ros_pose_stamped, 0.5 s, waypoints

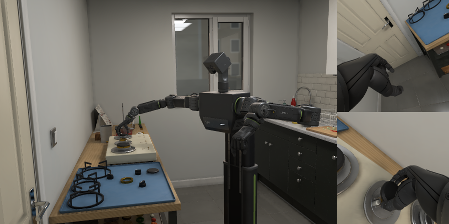R 331 -750 154, 0 0 -100, 79 -62 0, 51, tips 12 6 105, 18 67 106, 3 70 105, -11 65 102, -23 65 91. L 421 398 261, 0 0 -100, -97 25 0, 26, tips 13 -13 104, 12 -66 105, 5 -37 63, -8 -34 56, -18 -33 50. Base. Camera 1393 1135 609, -62 -77 -14, -78 63 -3
right_pose: {position: {x: 0.3306, y: -0.7501, z: 0.1536}, orientation: {x: -0.899, y: -0.438, z: -0.003, w: 0.001}}
right_gripper: {position: 0.0506}
right_thumb: {thumb_x: 0.0123, thumb_y: 0.0055, thumb_z: 0.1045}
right_index: {index_x: 0.0177, index_y: 0.0675, index_z: 0.1056}
right_middle: {middle_x: 0.0032, middle_y: 0.0699, middle_z: 0.1050}
right_ring: {ring_x: -0.0109, ring_y: 0.0652, ring_z: 0.1017}
right_little: {little_x: -0.0227, little_y: 0.0646, little_z: 0.0914}
left_pose: {position: {x: 0.4207, y: 0.3983, z: 0.2606}, orientation: {x: 0.613, y: -0.790, z: -0.002, w: 0.001}}
left_gripper: {position: 0.0256}
left_thumb: {thumb_x: 0.0130, thumb_y: -0.0130, thumb_z: 0.1043}
left_index: {index_x: 0.0125, index_y: -0.0657, index_z: 0.1052}
left_middle: {middle_x: 0.0054, middle_y: -0.0369, middle_z: 0.0626}
left_ring: {ring_x: -0.0084, ring_y: -0.0341, ring_z: 0.0559}
left_little: {little_x: -0.0176, little_y: -0.0329, little_z: 0.0497}
base: {forward: 0.0000, left: 0.0000, turn_left: 0.000}

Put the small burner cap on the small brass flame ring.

right_pose: {position: {x: 0.3244, y: -0.7754, z: 0.1449}, orientation: {x: -0.902, y: -0.432, z: 0.000, w: -0.003}}
right_gripper: {position: 0.0359}
right_thumb: {thumb_x: 0.0122, thumb_y: 0.0284, thumb_z: 0.1015}
right_index: {index_x: 0.0171, index_y: 0.0556, index_z: 0.1042}
right_middle: {middle_x: 0.0032, middle_y: 0.0620, middle_z: 0.1043}
right_ring: {ring_x: -0.0106, ring_y: 0.0621, ring_z: 0.1012}
right_little: {little_x: -0.0227, little_y: 0.0644, little_z: 0.0914}
left_pose: {position: {x: 0.4207, y: 0.3989, z: 0.2603}, orientation: {x: 0.613, y: -0.790, z: -0.001, w: 0.002}}
left_gripper: {position: 0.0258}
left_thumb: {thumb_x: 0.0135, thumb_y: -0.0128, thumb_z: 0.1043}
left_index: {index_x: 0.0132, index_y: -0.0652, index_z: 0.1051}
left_middle: {middle_x: 0.0054, middle_y: -0.0370, middle_z: 0.0626}
left_ring: {ring_x: -0.0084, ring_y: -0.0337, ring_z: 0.0552}
left_little: {little_x: -0.0182, little_y: -0.0328, little_z: 0.0505}
base: {forward: 0.0001, left: -0.0004, turn_left: 0.000}
